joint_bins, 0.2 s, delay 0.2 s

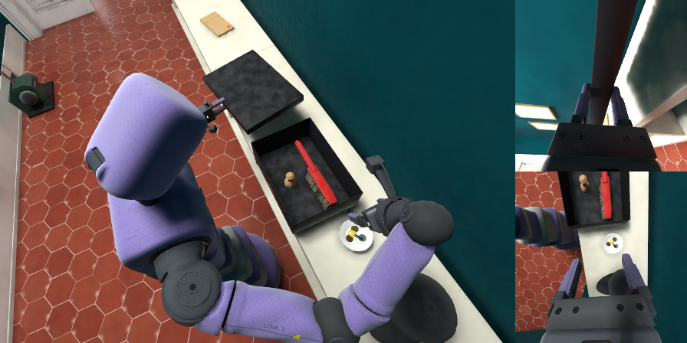R joints 76 39 -38 84 88 -109 -51, 419 -150 756, 4 43 -90, 100 0 5, 61. L joints 9 74 -84 60 -84 -79 -77, 264 495 546, 99 17 0, 0 -1 -100, 29. Torso joints 352. Camera 190 -235 1296, 9 46 -88, 91 -40 -12

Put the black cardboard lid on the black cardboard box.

128 128 128 128 128 128 128 228 129 133 131 167 128 126 98 1 128
